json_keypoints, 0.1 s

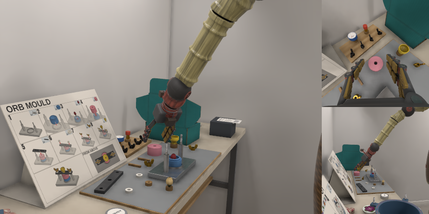R 825 109 902, 61 -10 -78, -16 -99 0, 74. Camera -197 811 1259, 80 -57 -19, -57 -82 4
{"arm": {"points": [751.6, 121.0, 996.1, 832.7, 155.1, 901.9, 817.5, 62.1, 902.3]}}

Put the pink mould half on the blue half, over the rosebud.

{"arm": {"points": [753.1, 120.2, 980.1, 833.3, 154.3, 885.1, 818.0, 61.3, 885.6]}}
